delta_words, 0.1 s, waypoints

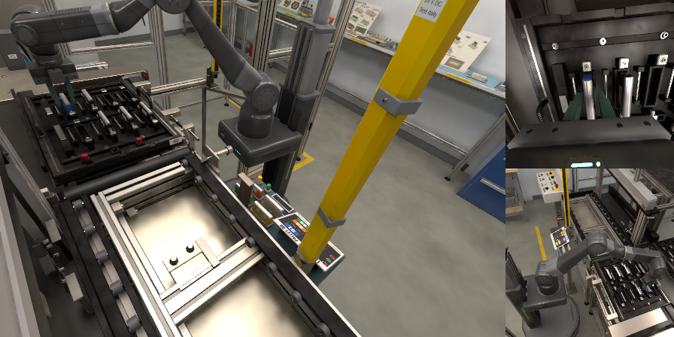R -548 467 748, 0 100 0, 76 0 65, 30. Base. Camera 686, 9 67 74, 99 -13 0

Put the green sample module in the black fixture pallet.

R right 3 up 18 near 1 close 1 B500500500
